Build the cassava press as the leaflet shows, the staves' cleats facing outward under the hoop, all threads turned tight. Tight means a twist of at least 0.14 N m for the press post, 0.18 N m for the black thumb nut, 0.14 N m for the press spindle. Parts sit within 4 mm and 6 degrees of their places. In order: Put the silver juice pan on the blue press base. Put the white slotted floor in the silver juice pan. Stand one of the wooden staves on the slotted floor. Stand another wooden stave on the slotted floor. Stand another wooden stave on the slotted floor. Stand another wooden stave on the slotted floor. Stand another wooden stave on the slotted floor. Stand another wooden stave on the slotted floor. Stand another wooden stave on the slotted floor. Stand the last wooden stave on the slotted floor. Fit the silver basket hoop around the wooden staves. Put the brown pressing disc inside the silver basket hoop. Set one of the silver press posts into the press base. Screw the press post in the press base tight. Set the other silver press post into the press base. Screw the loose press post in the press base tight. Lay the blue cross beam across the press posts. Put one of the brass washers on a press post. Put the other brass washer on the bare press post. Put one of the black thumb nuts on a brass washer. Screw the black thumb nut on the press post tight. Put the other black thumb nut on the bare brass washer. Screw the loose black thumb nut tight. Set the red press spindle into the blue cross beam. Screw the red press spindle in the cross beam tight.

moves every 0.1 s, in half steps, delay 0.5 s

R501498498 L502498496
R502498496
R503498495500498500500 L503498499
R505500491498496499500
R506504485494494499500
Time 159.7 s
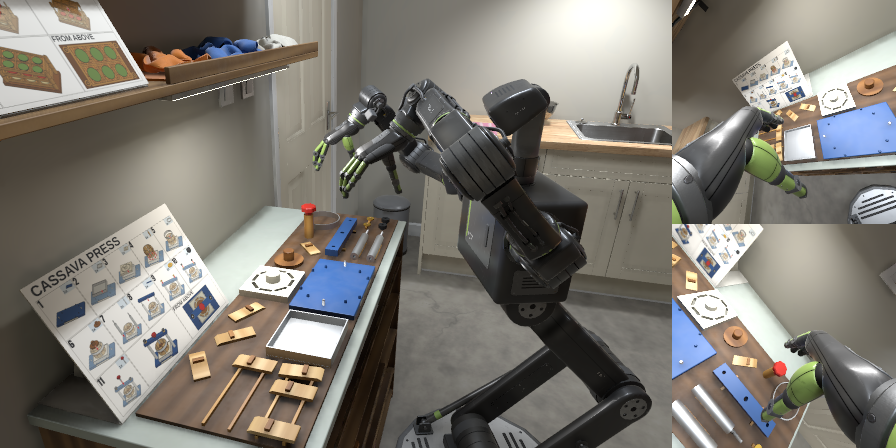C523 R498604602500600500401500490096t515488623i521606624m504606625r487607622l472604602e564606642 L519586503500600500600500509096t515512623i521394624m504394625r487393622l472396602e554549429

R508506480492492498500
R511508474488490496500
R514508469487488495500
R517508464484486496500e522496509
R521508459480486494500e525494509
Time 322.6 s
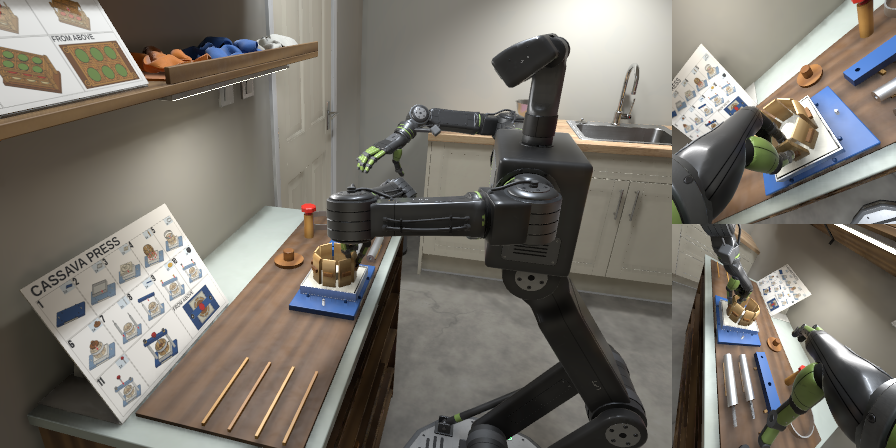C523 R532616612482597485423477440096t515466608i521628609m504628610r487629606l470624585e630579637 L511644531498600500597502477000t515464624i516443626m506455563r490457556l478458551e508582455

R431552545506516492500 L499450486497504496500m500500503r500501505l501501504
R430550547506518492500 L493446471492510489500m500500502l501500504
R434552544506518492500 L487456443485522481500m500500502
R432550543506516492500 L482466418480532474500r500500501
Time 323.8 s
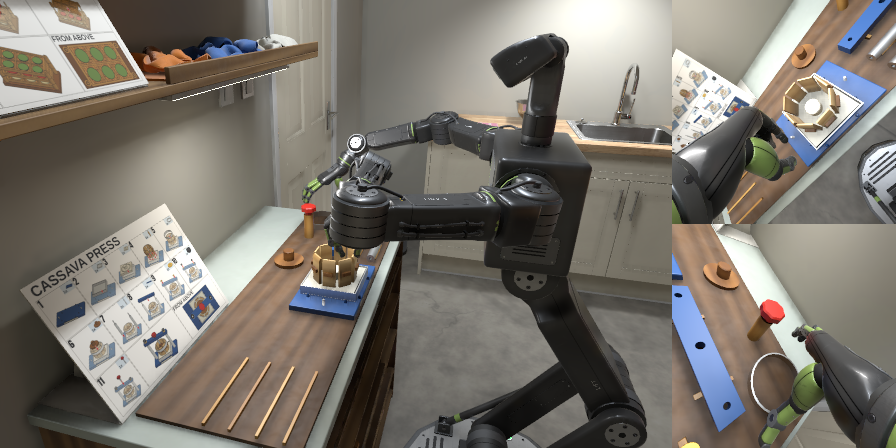C523 R489652641500600498405499469096t515466608i521628609m504628610r487629606l470624585e579582630 L506627507521595477582470450012t515473624i515434626m507457574r490460566l479461559e513571425

L484472397535530516500
L487472396535522528500
L488474394537518533500
R503498499 L490474400537516533500
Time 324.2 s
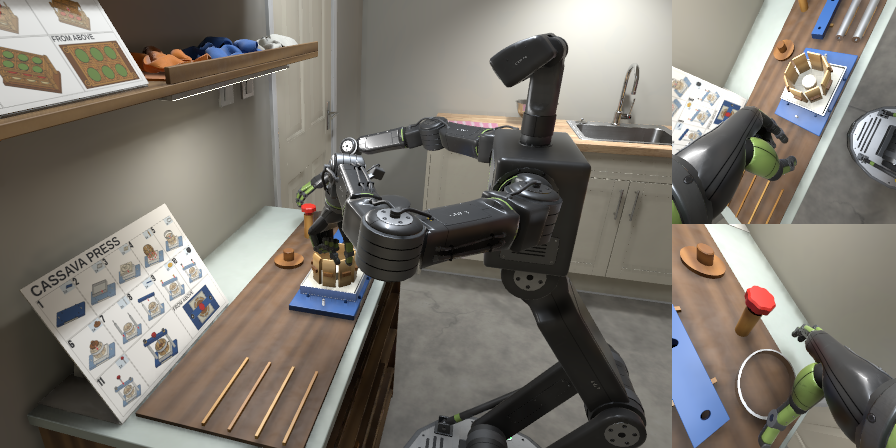C523 R486654644501600499404500472096t515466608i521628609m504628610r487629606l470624585e576584628 L502622486526595481558469425012t515473624i515434626m507457574r490460566l479461559e528575400

L489478413532514530500
L492484435524510524500
L495492466511506513500
hold
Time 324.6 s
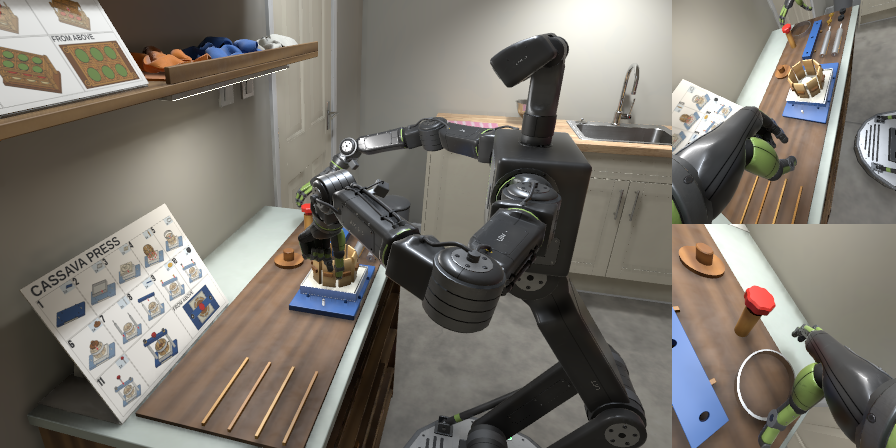C523 R486654644501600499404500472096t515466608i521628609m504628610r487629606l470624585e576584628 L498617467513599500545494411012t515473624i515434626m507457574r490460566l479461559e547578385

L502498501500500500500
hold
hold
hold
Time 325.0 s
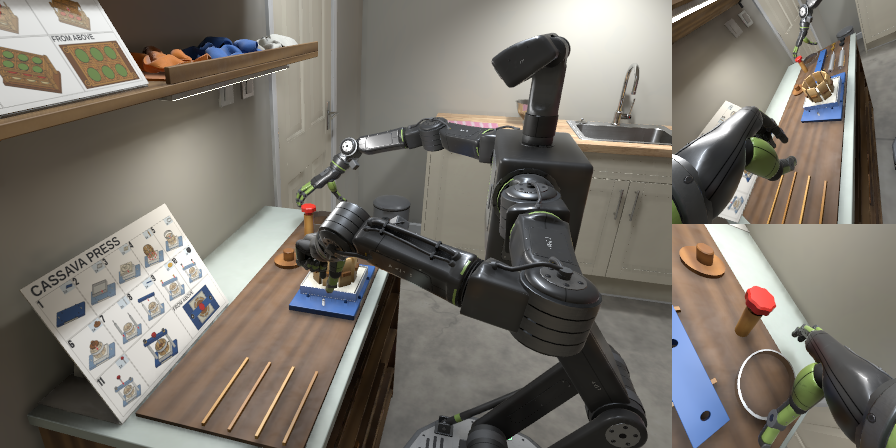C523 R486654644501600499404500472096t515466608i521628609m504628610r487629606l470624585e575584628 L495612449492597523535524409012t515473624i515434626m507457574r490460566l479461559e568578376

hold
R502498501 L504500502
hold
R502498501
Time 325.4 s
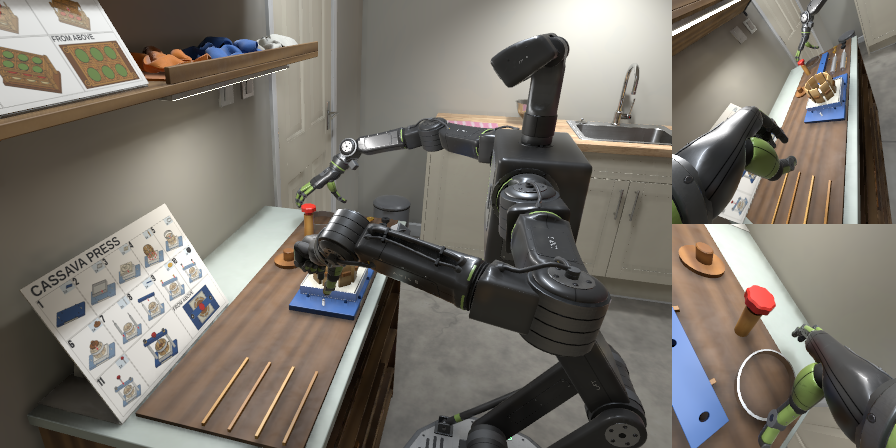C523 R486654644501600499404500472096t515466608i521628609m504628610r487629606l470624585e575584628 L495612448491597524534526410012t515473624i515434626m507457574r490460566l479461559e569578376

hold
hold
R503500499
R503518499
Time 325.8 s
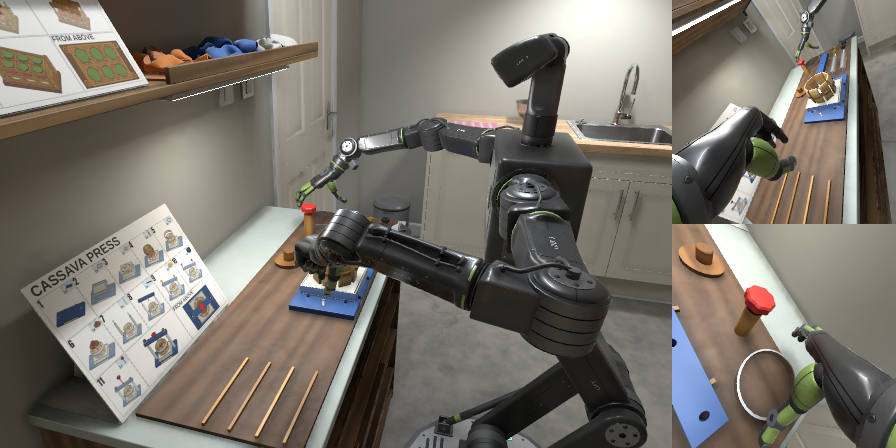C523 R486654644501600499404500472096t515466608i521628609m504628610r487629606l470624585e575584628 L495612448491597524534526409012t515473624i515434626m507457574r490460566l479461559e569578376

R502538501500502500500
R502544501 L502498501
R502540501e483520489
R503534499
R503526499t500502503i500495504m500495504r500495504l501495505
R504514500
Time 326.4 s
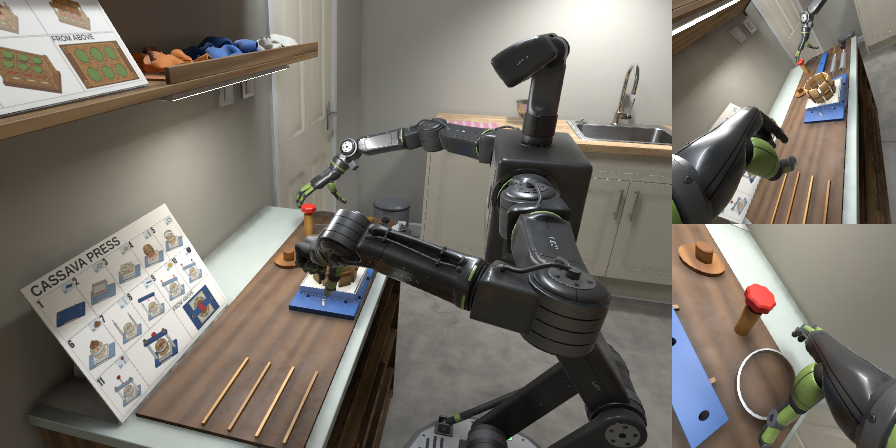C523 R486656644501600499404500472096t515466608i521628609m504628610r487629606l470624585e575585628 L495612448491597524534526409012t515473624i515434626m507457574r490460566l479461559e569578376

R503504499t500503503i500495504m500495504r500495504l501496504
Rt500503503i500496504m500495504r500495504l501498502
R502500501t500504503i500496504m500495504r500496504
Ri500495504m500495504r500495504l501498502
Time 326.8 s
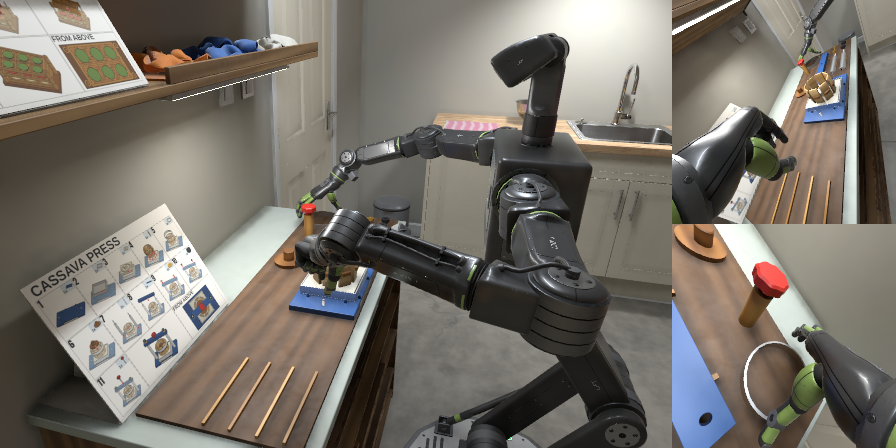C523 R486665644501600499404500472096t515466608i521628609m504628610r487629606l470624585e572590626 L495612449491597524534526409012t515473624i515434626m507457574r490460566l479461559e569578376

Rt500503502i500493505m500495504r500495504l500498503
Rt500503502i500492505m500495504r500494504
Rt500503502i500492504m500494503r500494504l500496504
Rt500503502i500498500m500494503r500494503l500495504
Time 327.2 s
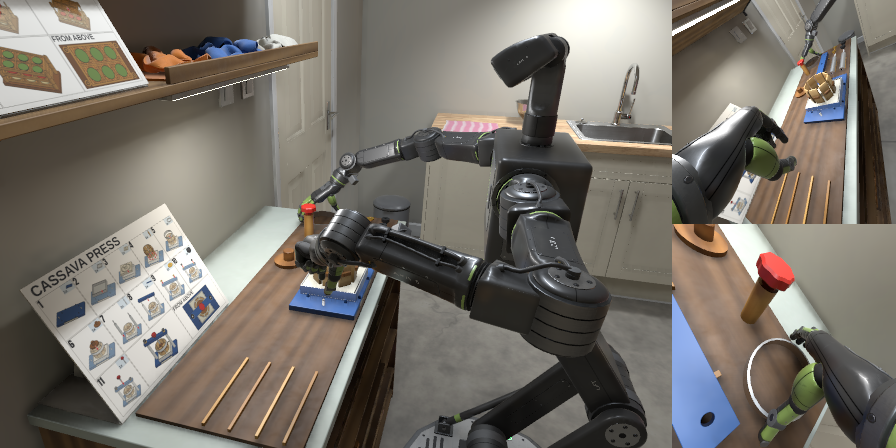C523 R486667644501600499404500472096t515469611i521622614m504622615r487623611l471619590e572591625 L495612449491597524534526409012t515473624i515434626m507457574r490460566l479461559e569578376

Rt500499499m500494503r500494503l500495504
Rt500506502i500493503m500498500r500494503l500492506
Rt500518507i500485506m500494501
Rt501531510i500479507m500491501r501496501
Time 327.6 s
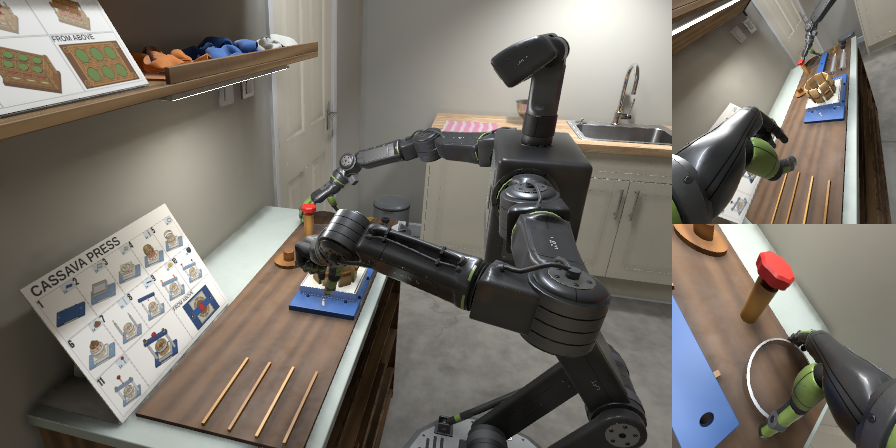C523 R486667644501600499404500472096t515473615i521616619m504616620r487617616l472616593e572592625 L495612448491597524534526409012t515473624i515434626m507457574r490460566l479461559e569578376

Rt500533509i499478506m500489501r501494501
R503488499t500535508i499477506m500488502l500498501
R503468499r501496501
R501440498t498534507i499476506m501487502
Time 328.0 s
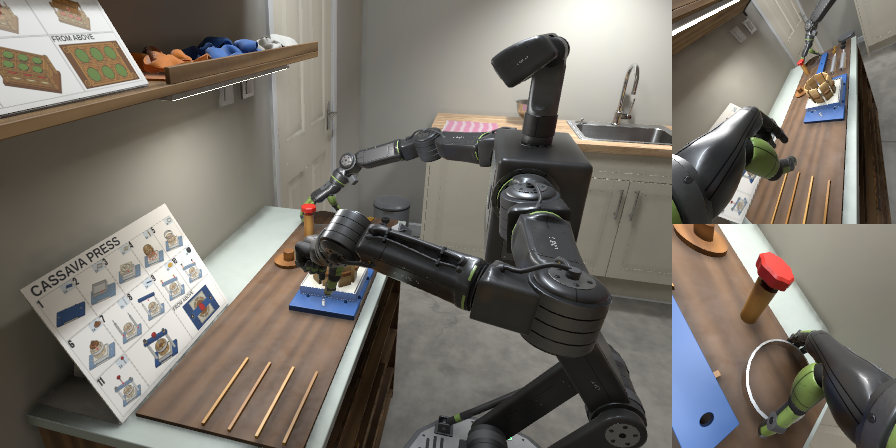C523 R486667644500600499404500472096t515474615i521614619m504613622r487610620l472609599e572592625 L495612448491597524534526409012t515473624i515434626m507457574r490460566l479461559e569578376

R502416496t497533507
R503404490
R505402482e522440514 Le497502501
R507402470e523440512
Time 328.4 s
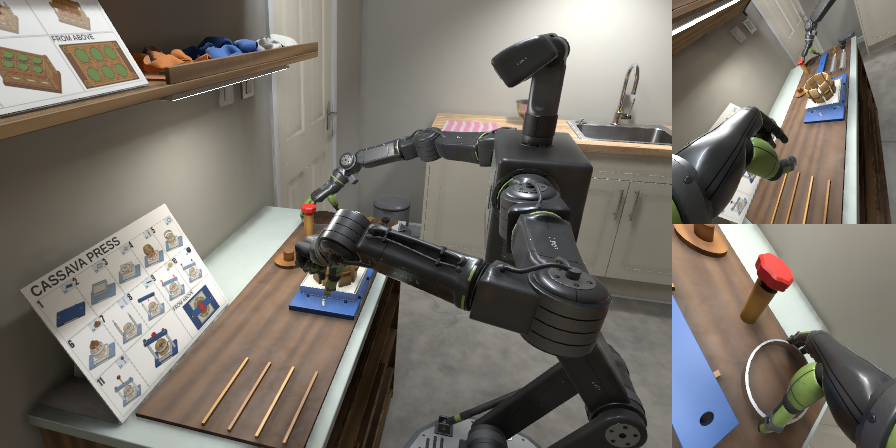C523 R486666644501600499404501472096t516477618i522612621m504613622r487609620l472604602e572591625 L495612448491597524534526409012t515473624i515434626m507457574r490460566l479461559e569578376

R506400458t496532506e525440509
R508400450e524442506
R509402444e521446502
R512410434t496531506i498474507m501485503r501494502e522452500
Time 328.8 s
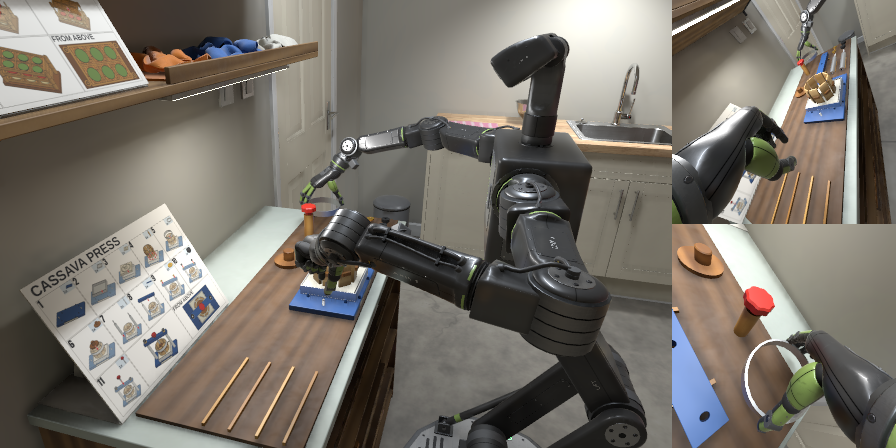C523 R486651643500600500404500472096t517477618i522613621m504613622r487610620l472603603e577582629 L495612449491597524534526409012t515473624i515434626m507457574r490460566l479461559e569578376

R511420422498500499500e518452496
R512434413
R512452405t496529506i498473507r502493502
R514472397
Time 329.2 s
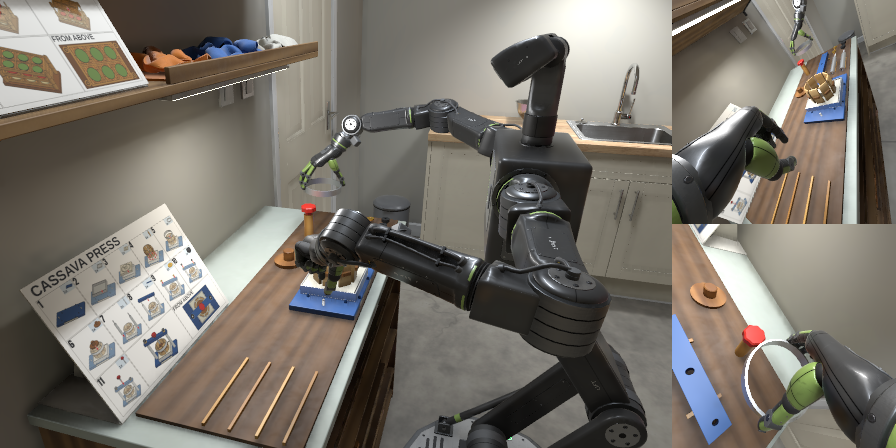C523 R487630635501600500404501473096t516478619i522613620m504614622r487610620l472603603e582569631 L495612449491597524534526409012t515473624i515434626m507457574r490460566l479461559e569578376

R515488390
R517496387
R516498388
R516498388
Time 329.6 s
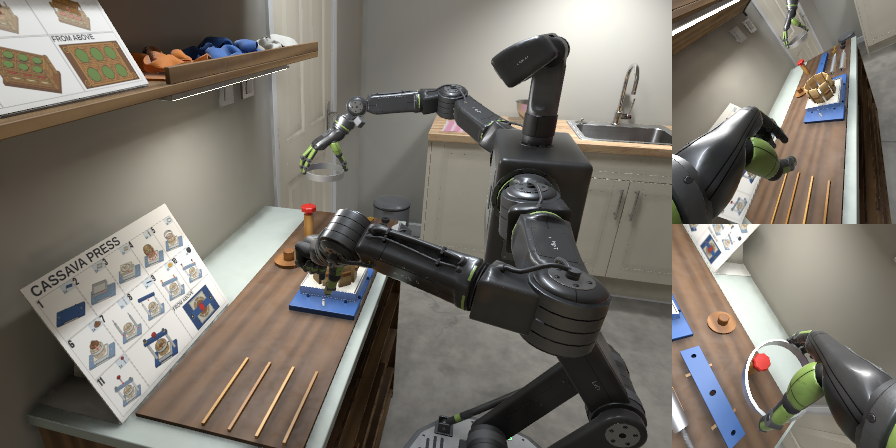C523 R489613619501600500404501473096t515478619i522614620m504614622r487611620l472603603e587558631 L495612449491597524534526409012t515473624i515434626m507457574r490460566l479461559e569578376

R515498390
R515500390
R516500388t497529506
R515508390e453468453
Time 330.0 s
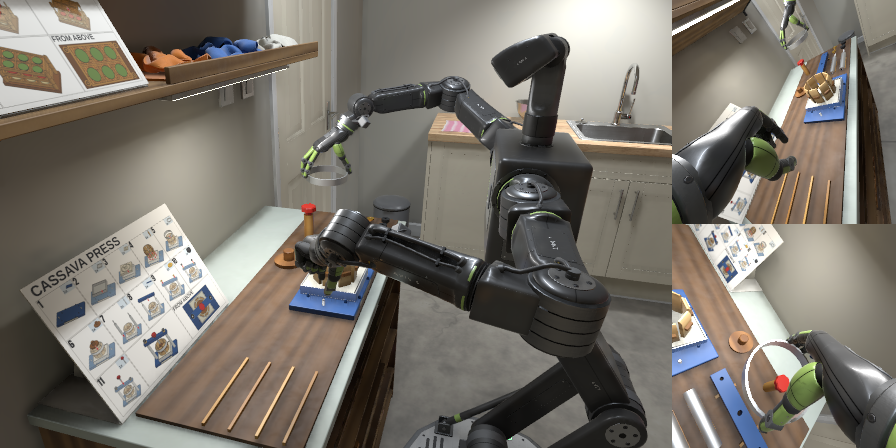C523 R492610596501600500404501473096t515477618i522613621m504613622r488610620l472603603e586553629 L495612448491597524534526409012t515473624i515434626m507457574r490460566l479461559e569578376

R515522395e447472445
R515540399
R514554408t498528506i497473506r501493502
R512564416
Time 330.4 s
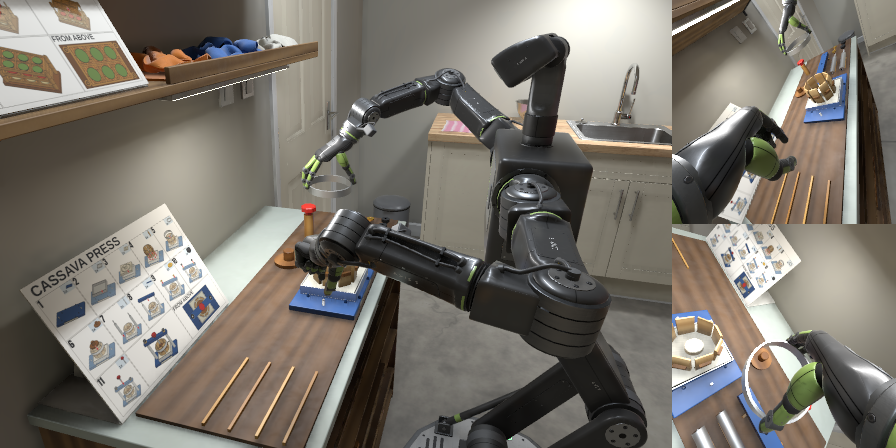C523 R495610573501600500404501473096t514477618i522613621m504613622r488610620l472603603e580547623 L495612448491597524534526409012t515473624i515434626m507457574r490460566l479461559e569578376

R513572423
R510566442e447528454
R507546470
R503528490
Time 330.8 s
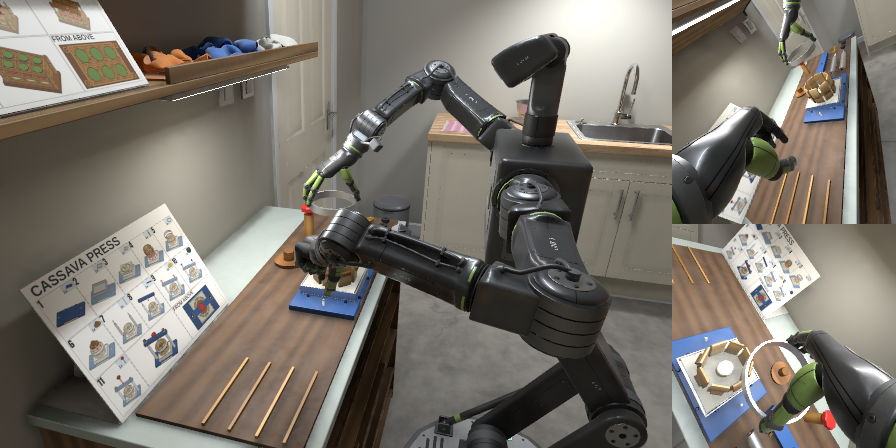C523 R497615549501600501404501473096t514477618i522613621m504613622r488610620l472603603e569541612 L495612448491597524534526409012t515473624i515434626m507457574r490460566l479461559e569578376

R504516502t497527506
R503508504
hold
R502500501
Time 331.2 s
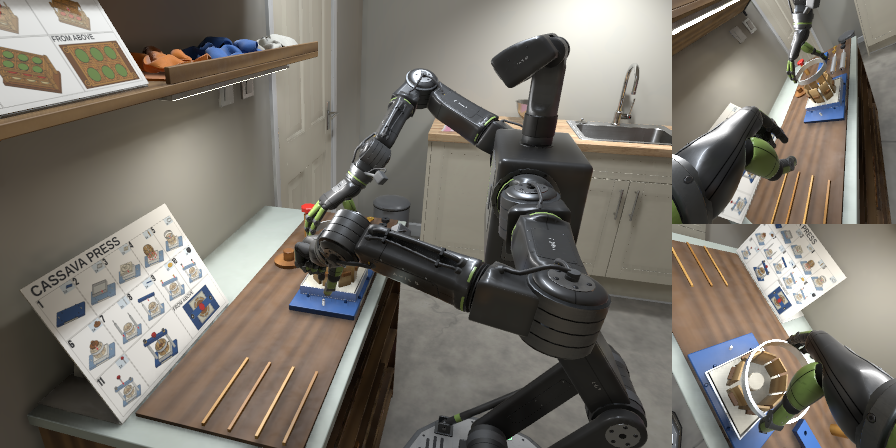C523 R499629533501600500404501473096t515477618i521613621m504613622r487610620l472603603e556546601 L495612448491597524534526409012t515473624i515434626m507457574r490460566l479461559e569578376

hold
Rt497526506r502493502
hold
hold
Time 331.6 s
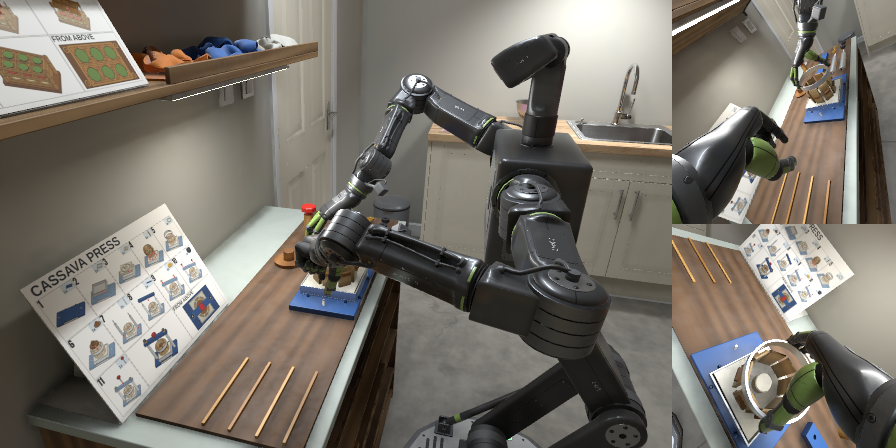C523 R500634532500600500404500473096t515477618i521613621m504613622r487610620l472603603e553549600 L495612448491597524534526409012t515473624i515434626m507457574r490460566l479461559e569578376

hold
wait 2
R503498504t498525506i497473506m502485502
hold
hold
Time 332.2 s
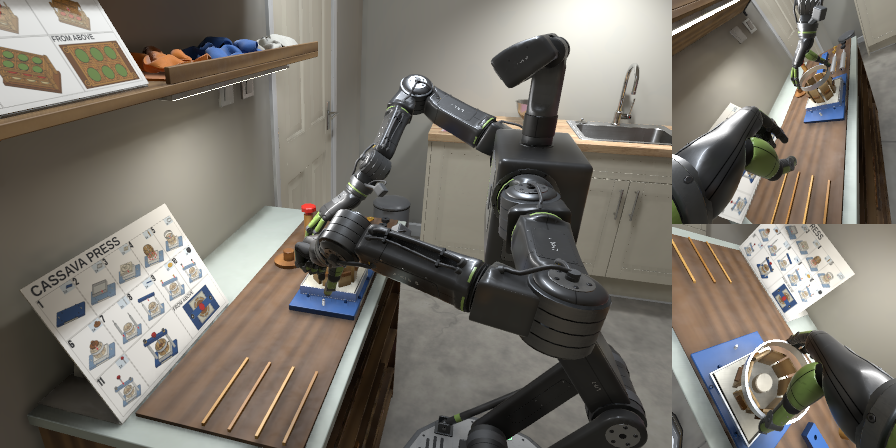C523 R500634532500600500404500473096t515477618i521612621m504613622r487609620l472603603e553549600 L495612448491597524534526409012t515473624i515434626m507457574r490460566l479461559e569578376

hold
R502500501499500497500
R500504504495500497500
R500506504493500496500
R500508504
R502508501
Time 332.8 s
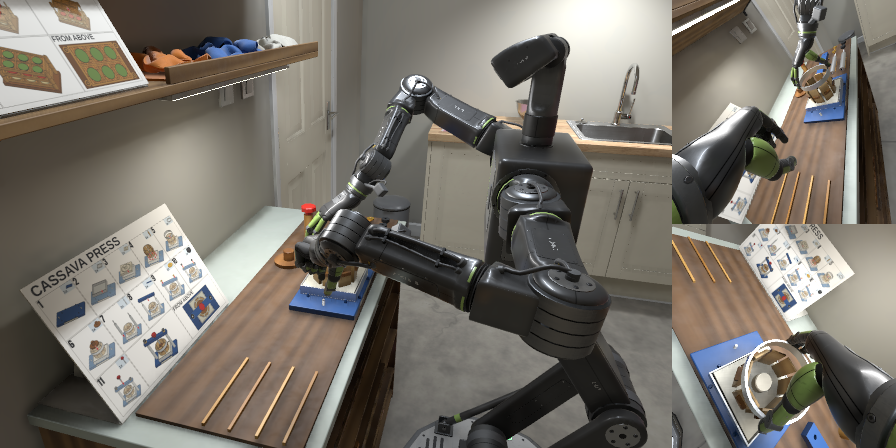C523 R500635532500600500404500473096t515477618i521612621m504612622r488609620l472603603e554549601 L495612448491597524534526409012t515473624i515434626m507457574r490460566l479461559e569578376

R504510500
R504510502
R502510501
R502508501
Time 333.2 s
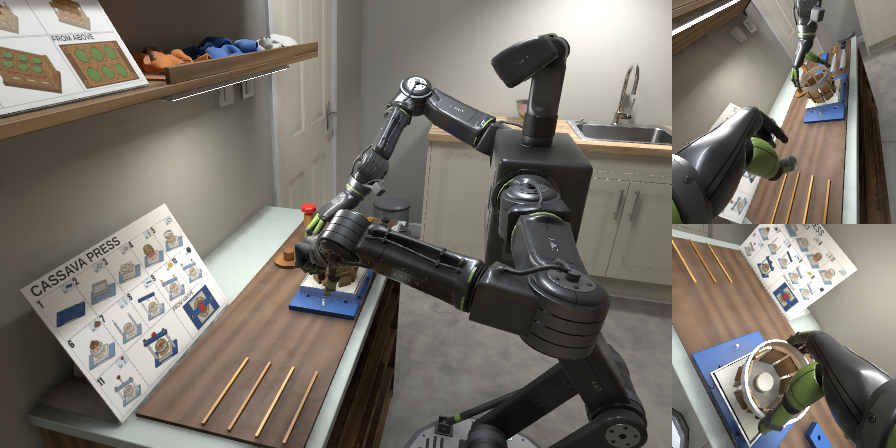C523 R499636532503600497404502473096t515477618i521612621m504612622r488609620l472603603e554551602 L495612448491597524534526409012t515473624i515434626m507457574r490460566l479461559e569578376

R502508501
R504510502
R504510502t497524506i497472507r502493502
R502510501
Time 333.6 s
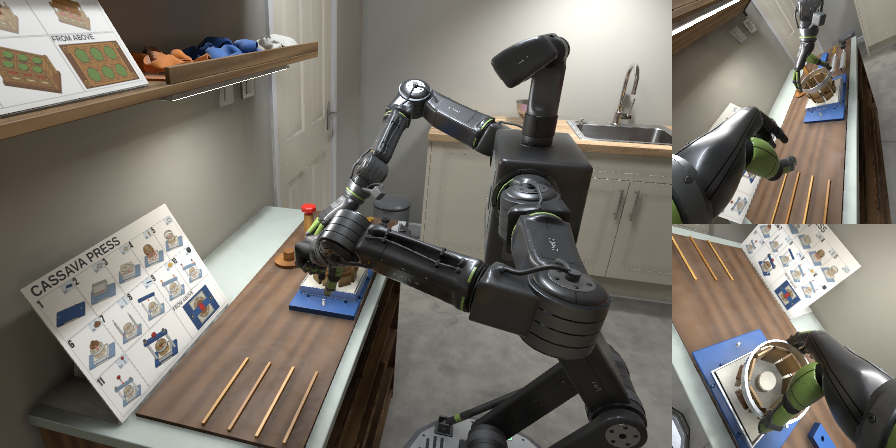C523 R499639532503600497404502473096t515477618i521612621m504612622r488609620l472603603e553553602 L495612448491597524534526409012t515473624i515434626m507457574r490460566l479461559e569578376

R502508501
R502508501
R504510502
R502510501
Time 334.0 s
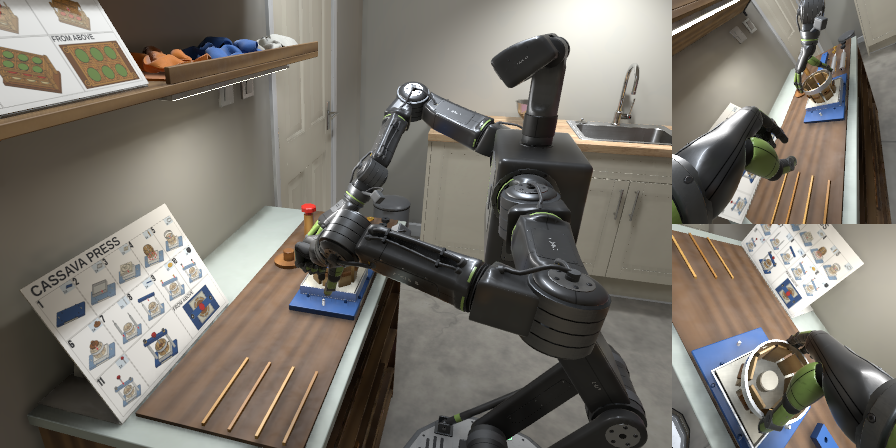C523 R499641532503600497404502473096t515477618i521612621m504612622r488609620l472603603e552555602 L495612448491597524534526409012t515473624i515434626m507457574r490460566l479461559e569578376

R501508503
R502508501e496502495
R504506502
R504498502500500500500
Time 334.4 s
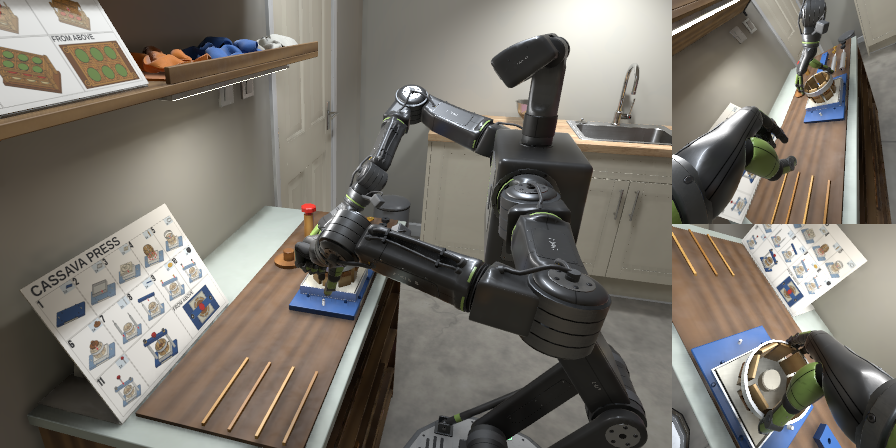C523 R499643532503600497404502473096t515476618i521612621m504612623r488609621l472603603e551557602 L495612448491597524534526409012t515473624i515434626m507457574r490460566l479461559e569578376

hold
hold
hold
R504498502
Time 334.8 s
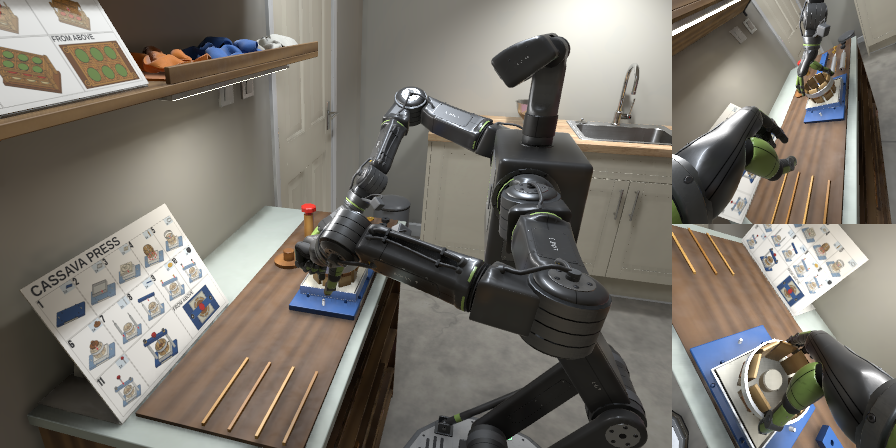C523 R499645532502600496404501473096t515476618i521612621m504612623r488609621l472603603e551558602 L495612448491597524534526409012t515473624i515434626m507457574r490460566l479461559e569578376

hold
Rt499520506i497479506m501489502r501495502
R504498502501502498500t499506503i499493503m500496501r501498501
Rt500499499i500501499m500501499r500501499l500501499
Rt499497498i500503498m500503498r500503498l500503498
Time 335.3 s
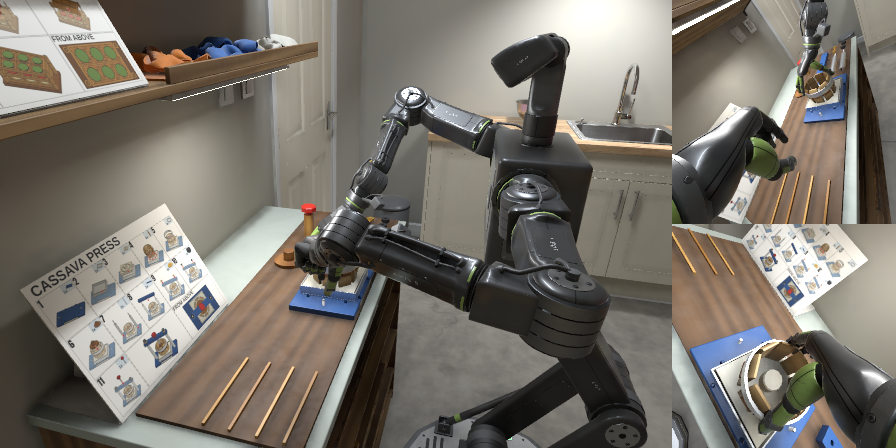C523 R499645532502600496404501473096t515476618i521612621m504612623r488609621l472603603e551558602 L495612448491597524534526409012t515473624i515434626m507457574r490460566l479461559e569578376

Rt499496496i500505496m500505496r500506496l500506496
Rt503491492i499512491m500514489r500516489l500512491
R502494501t497494494i500511491m500511492r500513491l499514489
R502476501t499497497i500507494r500510493l499511490
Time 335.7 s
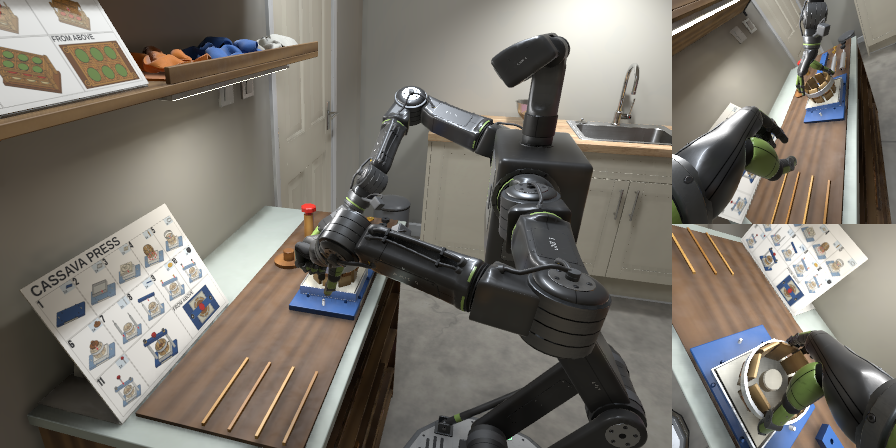C523 R499645532503600496403502474096t516475617i521613621m504612623r488609621l472603603e551558602 L495612448491597524534526409012t515473624i515434626m507457574r490460566l479461559e569578376

R504456502t499501500m500501499l499506494
R504446502499498502500t501502501r500501499
R504448500
R503468499
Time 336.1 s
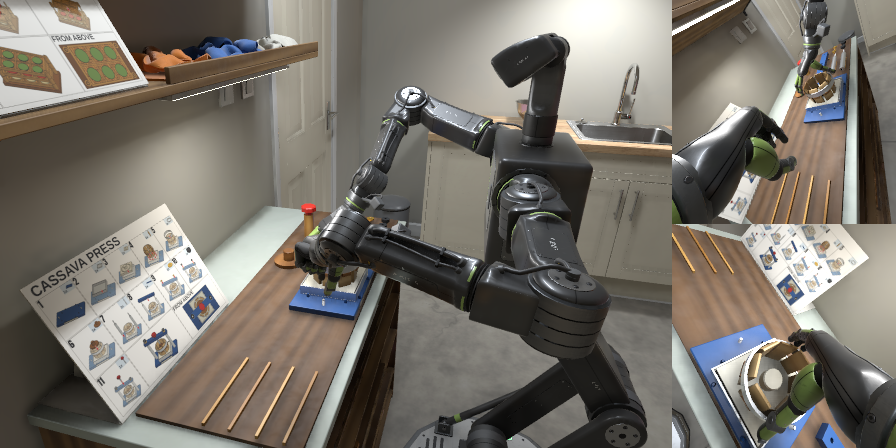C523 R499645532503600497403502474096t517468612i521621615m504622615r487620613l472612596e551557601 L495612448491597524534526409012t515473624i515434626m507457574r490460566l479461559e569578376

R502488501i500499500
hold
hold
hold
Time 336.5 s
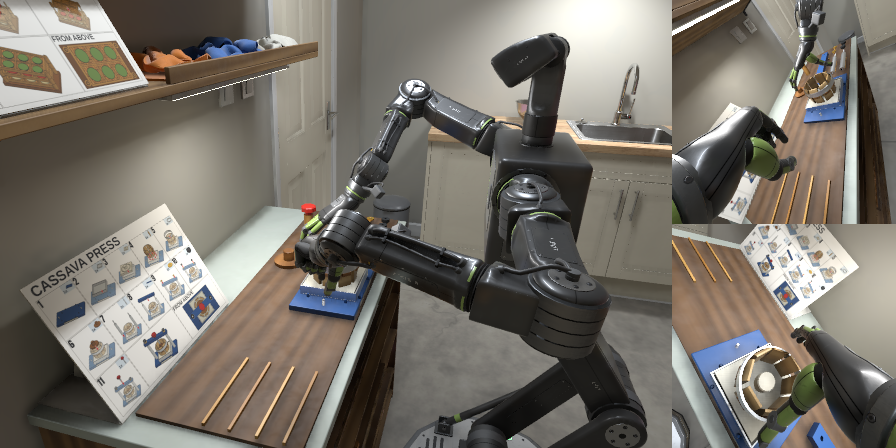C523 R499636532502600496404501473096t515468610i521625611m504625612r487626609l470621588e553553602 L495612448491597524534526409012t515473624i515434626m507457574r490460566l479461559e569578376

Rt500502502i499498503m500493503r500498501
Rt501507506i497492507m500464504r500476507l501493507
Rt501513510i495485511m501431486r500436498l503460518
Rt497517510i495483510m502432467r502423472l507427502
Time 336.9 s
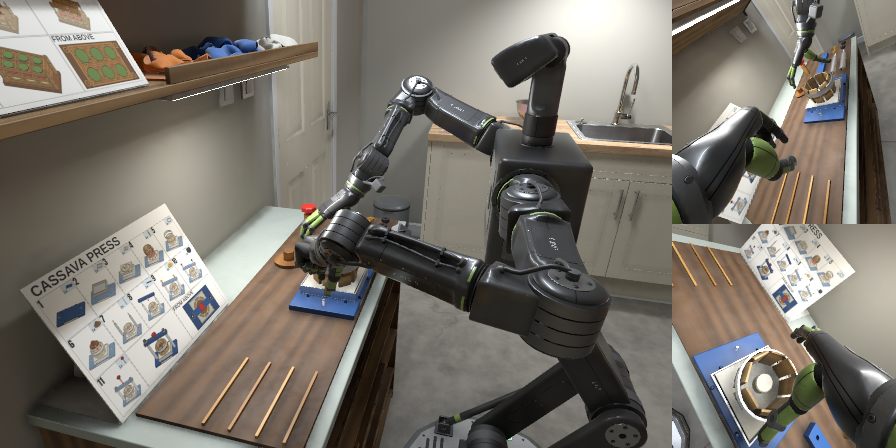C523 R499634532503600496404502473096t515468611i521624611m504625612r487626609l470621588e554550602 L495612448491597524534526409012t515473624i515434626m507457574r490460566l479461559e569578376

Rt500513506i497488506m502457461r503443455l508428468
Rt500507503m501485477l505459457
Rr501495483l502490468
Rm500498495l500500492
R500496504t500511502i500495502r500500494l500501496
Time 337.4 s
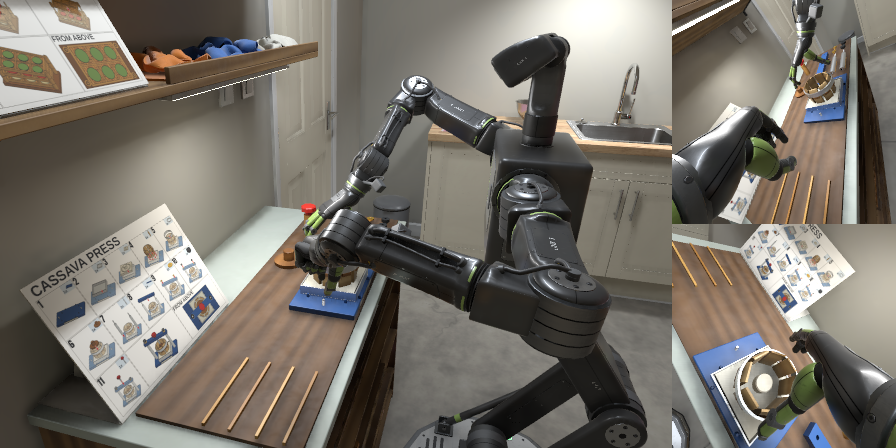C523 R499634532503600496404502473096t516477618i517615620m505571610r487580614l472596604e554550602 L495612448491597524534526409012t515473624i515434626m507457574r490460566l479461559e569578376

R486488518t500512502i500489502
R472478537502500501500t500512501i500489501m500500499
R456476554t500511500i500488500
R445478566502500501500t500510500i500489500
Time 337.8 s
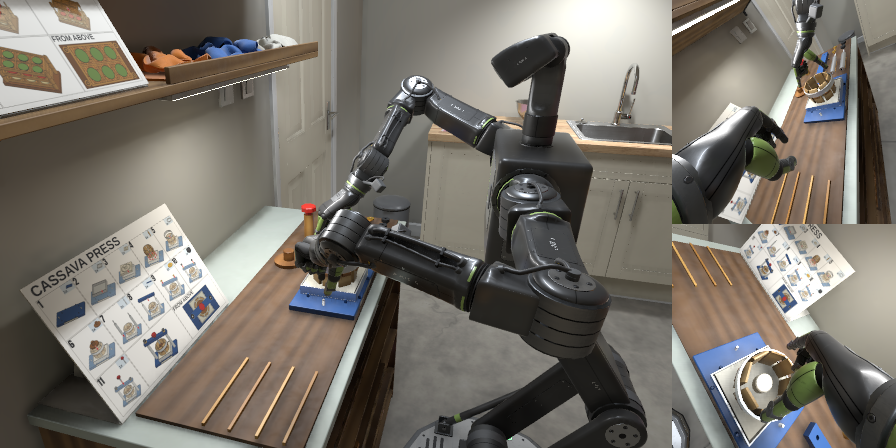C523 R499634532503600496404502473073t515487623i515606624m506545579r490540572l478539564e554550602 L495612448491597524534526409012t515473624i515434626m507457574r490460566l479461559e569578376

R437484573t500511500i500488500e509506514
R437492573502500501500t500511500i500488500e502514510
R437498573504500502500i500493500m500500499r500500499l501500499e497522510
R439502572t500501500m501500500r500499500e494530508
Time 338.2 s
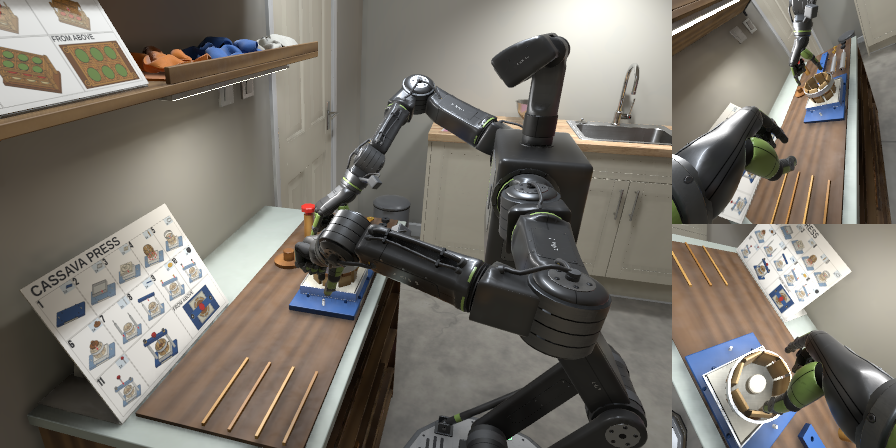C523 R495631537502600497404502473054t515500625i516594626m506543574r490540566l478540560e557549605 L495612448491597524534526409012t515473624i515434626m507457574r490460566l479461559e569578376

R442518567501500503500t500501500m500500501r500500501e488540505
R450540560503500504500t500507499i500490499m500500499r500500499
R459562548t501520496i502479495m500500497r500500497l500500497
R469574538t499500500i500501500m499500500r500500501l500499500
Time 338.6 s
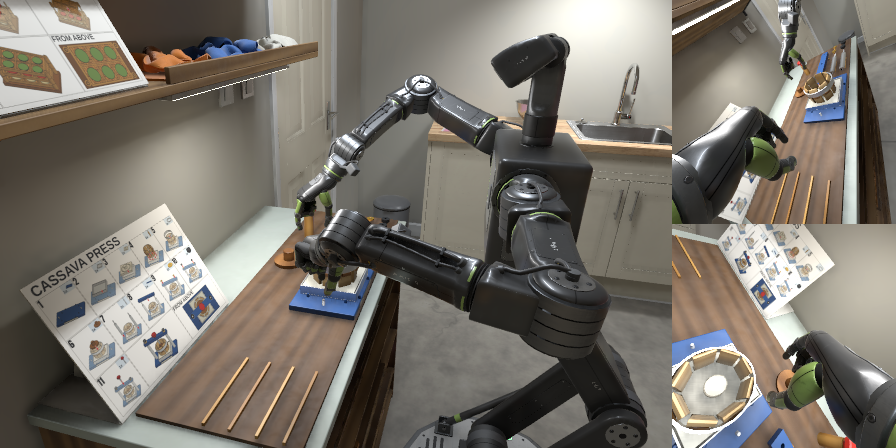C523 R483629550503600498404502473036t515512625i516581626m506544574r490540566l478540560e558551607 L495612448491597524534526409012t515473624i515434626m507457574r490460566l479461559e569578376

R481558524t499494501i499509501m500500501r500500501
R490534515m500500502l500500502
R495516509t500496500
R500508504
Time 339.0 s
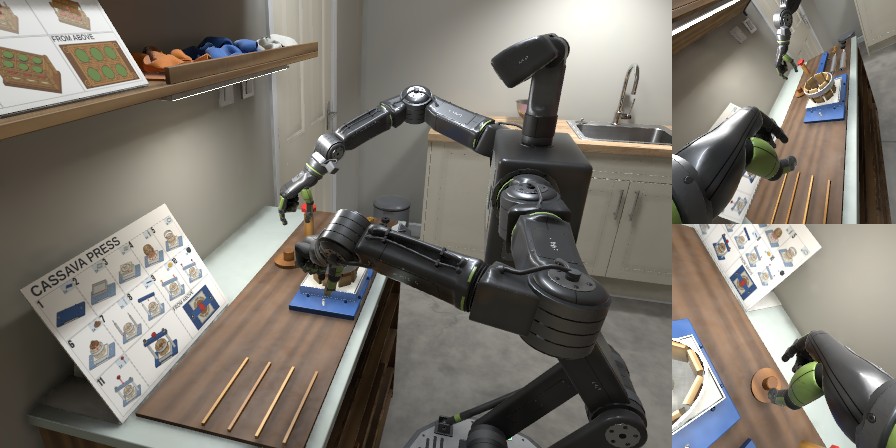C523 R469635566502600500404501473025t515518624i516573625m506544574r490540565l479540559e554563608 L495612448491597524534526409012t515473624i515434626m507457574r490460566l479461559e569578376

hold
R503500504
hold
R502500501
